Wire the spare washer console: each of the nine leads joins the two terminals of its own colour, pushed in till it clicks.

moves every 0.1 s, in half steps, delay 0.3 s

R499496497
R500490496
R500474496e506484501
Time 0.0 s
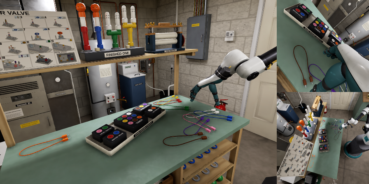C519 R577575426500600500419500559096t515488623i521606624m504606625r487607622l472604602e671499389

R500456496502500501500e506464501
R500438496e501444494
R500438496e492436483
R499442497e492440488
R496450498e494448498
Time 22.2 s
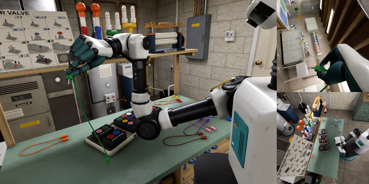C519 R457518354426553459508446416002t515535624i516559625m507545563r490543556l478541551e508579385

hold
hold
hold
hold
R475498509496508501500
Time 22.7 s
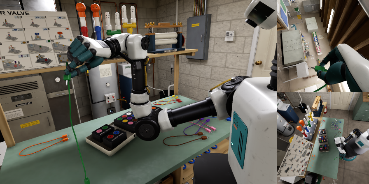C519 R456518353426553459508446416002t515535624i516559625m507545563r490543556l478541551e507579385

R446498524490516499500
R414500540484524498500
R395500548483530499500
R393504549484532501500
R405508541488530501500
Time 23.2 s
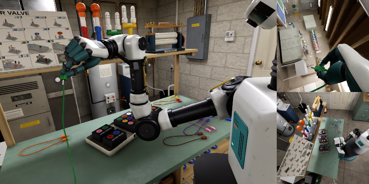C519 R449518357424552461502443418002t515535624i516559625m507545563r490543556l478541551e508579385

R432514528493524500500
R462518515496516501500
R486516504
R497514499
R502510496501500502500
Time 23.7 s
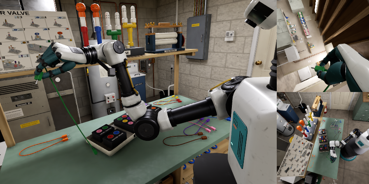C519 R426521368417549474484434426002t515535624i516559625m507545563r490543556l478541551e507579383

R502508496
R502506496
R502508496
R502508496
R502508496
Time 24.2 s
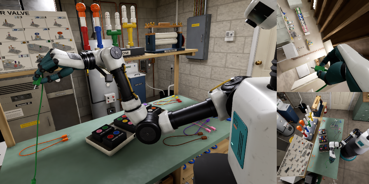C519 R425525369416548475483434427002t515535624i516559625m507545563r490543556l478541551e508581382

R503506498
R504508502502502499500
R506510513504504499500
R509514528509506499500
R514516543513508498500
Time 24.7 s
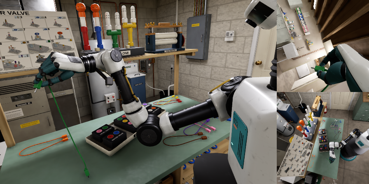C519 R425527368416548475484434427002t515535624i516559625m507545563r490543556l478541551e509583382

R516518554516508499500
R519520562518510498500
R518522567519512497500
R520526573520514494500
R521534582522514493500
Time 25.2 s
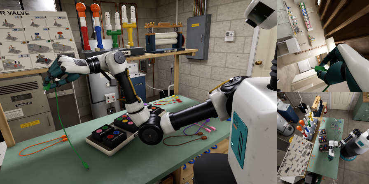C519 R427532377416551483479440423002t515535624i516559625m507545563r490543556l478541551e511586388

R524542594522516493500
R528550604523518492500
R528556604525518491500
R527562602527518490500
R525574596527516490500
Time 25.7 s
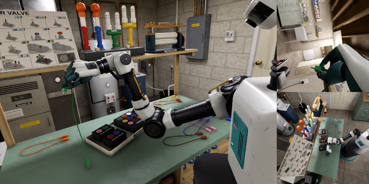C519 R432540398417556502467455417002t515535624i516559625m507545563r490543556l478541551e518588402

R523582590529514490500
R523590586531512489500
R521592582530512487500
R522594577522510486500
R524592568513510487500
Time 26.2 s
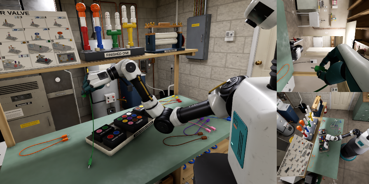C519 R438557424424559526453476415002t515535624i516559625m507545563r490543556l478541551e531594416

R526594562501510487500
R526596554494512487500
R524592547490512488500
R518586538491510489500
R509582528493506493500
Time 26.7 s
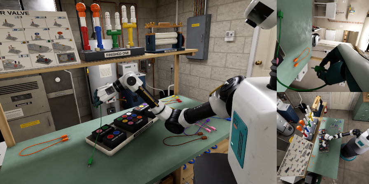C519 R444582444433562541444495417002t515535624i516559625m507545563r490543556l478541551e546600423

R500572514496504498500
R494560506
R497544502
R498522501
hold
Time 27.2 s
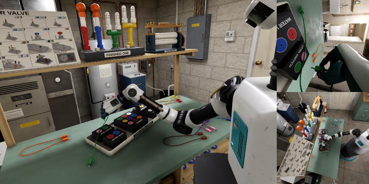C519 R448604453441570541438494422002t515535624i516559625m507545563r490543556l478541551e555603425

hold
hold
hold
hold
R501494497
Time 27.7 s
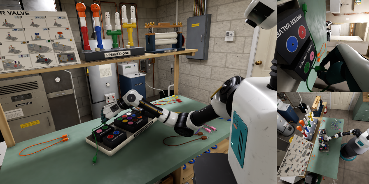C519 R447610454441569541438494422002t515535624i516559625m507545563r490543556l478541551e556605423

R501492497
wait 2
Rt503514495
hold
R503502498503500505500
R505510497508500512500
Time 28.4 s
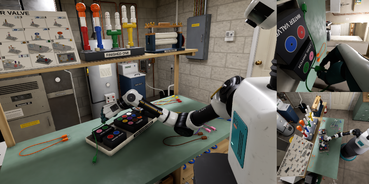C519 R447610454441569541438494422002t515535624i516559625m507545563r490543556l478541551e555605423

R508516497508500516500t501513496
R505512497
R503508498
R501504497
R501506497
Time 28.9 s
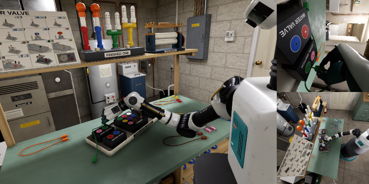C519 R447612454437564544438493422001t516536624i516559625m507545563r490543556l478541551e559607423

R501506497
R502506499
R503508501
R503510501
hold
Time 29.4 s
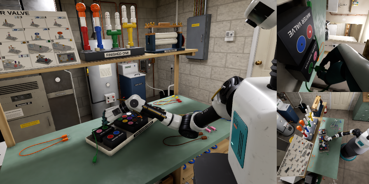C519 R447614454436563544438492422001t515536624i516559625m507545563r490543556l478541551e561608423

hold
hold
Rt504522492i504478491r500500501
Rt505532485i506469484
R500506500t506532484i507468483
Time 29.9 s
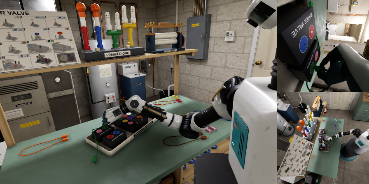C519 R447615454436562544438492422001t514536624i516559625m507545563r490543556l478541551e561608423

R498508501t506532484r499500499
R501514502
R501518502i507467483
R502520503
R501518504
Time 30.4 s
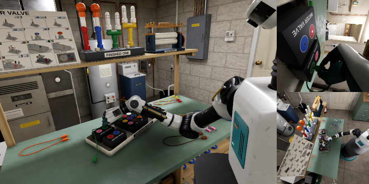C519 R447615454436562544438492422000t514537623i516559625m507545563r490543556l478541551e561608423

R502522506501500497500
R502524506
R503528508
R503530508
hold
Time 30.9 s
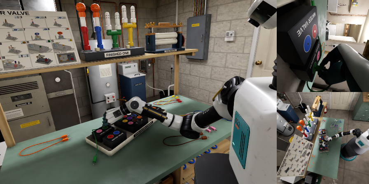C519 R447617454435561544439491422000t513538623i516560625m507545563r489543556l478541551e562608423

hold
hold
R499516503
R500506500
R499498498
R499492498
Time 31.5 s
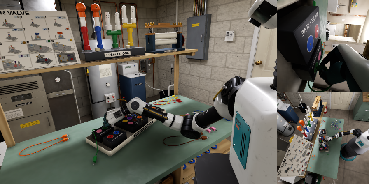C519 R448617454434561544439491421000t511539622i515561626m507545563r489543556l478541551e562608423

R501492497t507530485i507466482
R501492497
hold
hold
hold
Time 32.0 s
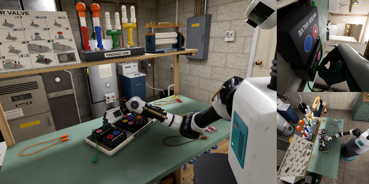C519 R448617454436563544438492422000t512539623i515561626m507545563r489543556l478541551e562608423

Rt503516494i503482493
Rt499500500i500499500
R502496499t500498500i500502500
Rt500496500i499504500
hold
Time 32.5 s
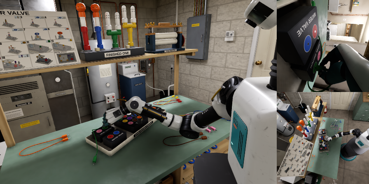C519 R448617454436563544438492422000t512538623i516561626m507545563r489543556l478541551e562608423

hold
Rt501497500i500500499m500500502r500498502l500499502
Rt502497501i500499500m500499506r500498506l500499503
Rt502497501i500499500m500499504r500500505l501497504
Rm500499507r500500503l501499505
Rt501499500r500500502
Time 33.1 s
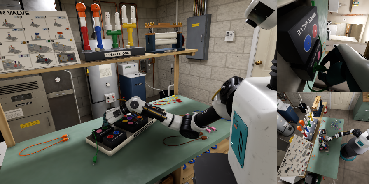C519 R448617455436563544438492422007t513533623i515565625m507545564r490541557l478541552e562608423

Rt501499500m500500505r500500502l500501503
R498490497r500500502l500500502
R493480497r500500502
R492474496r500500502
R495476496m500500501l501500501
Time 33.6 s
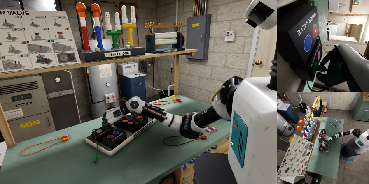C519 R448617454436563544438492422008t515530624i515564626m507544572r490541563l478539558e562608423

R499480498r500499501
R502488499r500499501
hold
hold
hold
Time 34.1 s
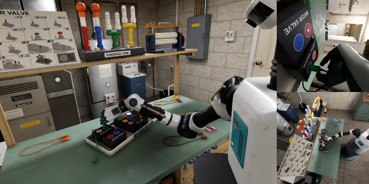C519 R446613454436563544438492422009t515530624i515564626m507544574r490541565l479539560e559607423

Rt500504501i500494500
hold
Rt500505500i501493500
Rt500506500i501493500
Rt500503499i500497499
Rt501509497i501492496m500500499r500500499l500500499
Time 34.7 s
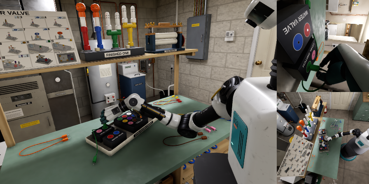C519 R446612454436563544438492422003t515533625i516559626m507544574r490540566l479539560e559607423

Rt502515495i503486494m500500497r500500497l500500497
Rt502519493i503482493l501500497
Rt502514495i502486495m500500497r500500497
Rt502514495i502486495m500500497r500500497l501501498
Rt503515494i503485493m500500497l500500498
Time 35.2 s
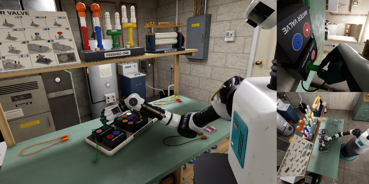C519 R446612454436563544438492422000t514538624i517555625m507544572r490540564l478539558e559607423

Rt503517494i503483493m500500497r500500497l500500498
Rt503518493i503482492m500500497r500501497l500500498
hold
R502504499m500500497r500501498l500501498
R504516502
R508524504
R509530506i495486493m500501498r500501499l500501498
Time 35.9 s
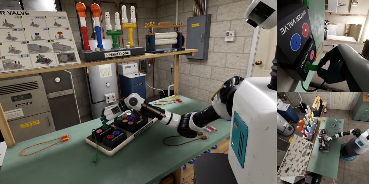C519 R446611454435562544439492422000t516539624i523553625m507544567r490541559l479540554e559607423

R508538509
R508544509
R509550511r500501499
R508554512
R508556512
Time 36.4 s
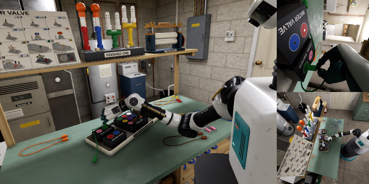C519 R446610454434560544439490421000t515540623i525551624m507545563r490542557l478541551e560607423

hold
R496502505500500500500
hold
hold
hold
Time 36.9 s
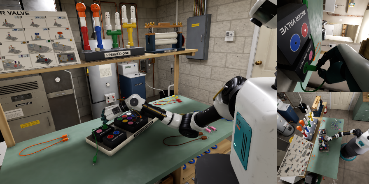C519 R446611454433559544439489421000t514540623i525551624m507545563r490543556l478541551e560607423

Ri493487494
R503504498
Ri496485493
R499496496t505511496i502487494
Rt505509498i501489496
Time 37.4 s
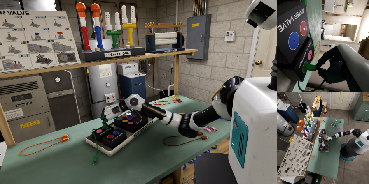C519 R445611455432559544439489421000t512542622i520552624m507545563r490543556l478541551e560607424

Rt504511496i500487494
Rt505508498i501490496m500500501r500500501l500500501
Rt504498500i499500499m500499505r500499502l501499503
Rt503490501i497509500m500498508r500498506l501498507
Rt503488502i498511501m500499506l500499504
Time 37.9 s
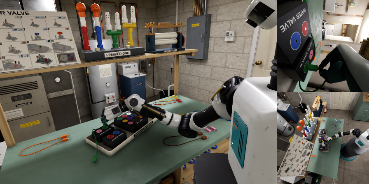C519 R445611454433559544439489421000t511542623i518553625m507545563r490543556l478541551e560607423

Rt503490501i499510501l500499502
Rt501495501m499500502r500500502l500500502
Rt500499500i500501500m499500502r500500502
Rm500500502r500500502
R505500497501500494500m500500502r500500502l501500502
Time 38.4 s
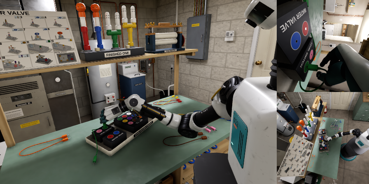C519 R445611454433559544439489421007t515531624i515563625m507543571r490541562l478540556e560607423

R511506498501500487500m500500502r500500502
R509508496
R505506497
R503504498
R502502499
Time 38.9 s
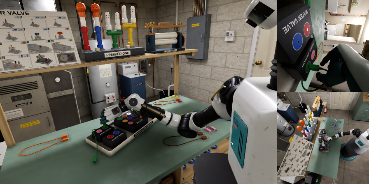C519 R446612454436563544439493421009t515529624i515564626m506543574r490541565l479539559e559607423

hold
hold
hold
Rt500505500i500495500
hold
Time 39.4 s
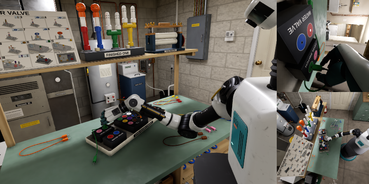C519 R446614454436563544439493421009t515529624i515564626m506543574r490541566l479539560e559607423

Rt500505500i500494500
Rt500505500i500499500
Rt500504498i501494498
Rt501511496i502487495m500500497r500500498l500500498
Rt502518493i504480492r500500497
Rt502519493i503481492m500500497l501500497
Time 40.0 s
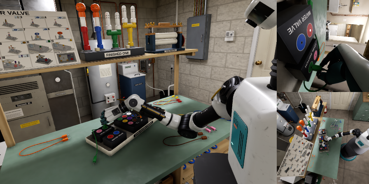C519 R446614454436563544439493421003t515534625i515561626m506543574r490541566l479539560e559607423

Rm500500497r500500497
Rm500500497r500500497l501500498
Rm500500497l500500498
Rm500500497r500500497l500500498
hold
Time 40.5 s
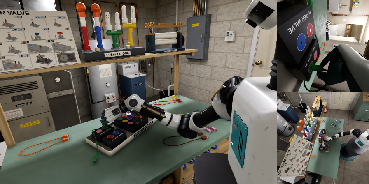C519 R446614454436563544439493421001t515535624i516558625m506544570r490540561l479540556e559607423

Rt502517494i503483494m500500498l500500498
Rt501508498i501492498m500500499l500500499
Rt500499500i500501500m500500501r500500501l500500501
Rt500498500i500502500
hold
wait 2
